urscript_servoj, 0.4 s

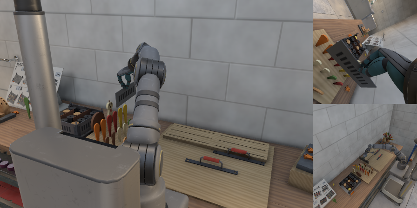R joints -16 42 18 54 23 56 -78, 553 340 286, 26 9 -96, -3 100 8, 0, tips 13 33 104, 17 43 105, 4 44 104. Torso joints 582. Base. Camera -412 -260 657, 84 39 -38, 42 -91 1
servoj([-0.2840, 0.7368, 0.3109, 0.9464, 0.4101, 0.9758, -1.3683])
rq_move(255)
set_thumb([0.013, 0.033, 0.104])
set_index([0.017, 0.043, 0.105])
set_middle([0.004, 0.044, 0.104])
set_torso([0.582])
set_base([0.000, 0.000, 0.0000])

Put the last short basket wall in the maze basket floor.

servoj([-0.2854, 0.7364, 0.3102, 0.9448, 0.4091, 0.9771, -1.3664])
set_thumb([0.014, 0.045, 0.100])
set_index([0.017, 0.034, 0.101])
set_middle([0.004, 0.040, 0.102])
set_base([0.000, 0.100, -0.0011])
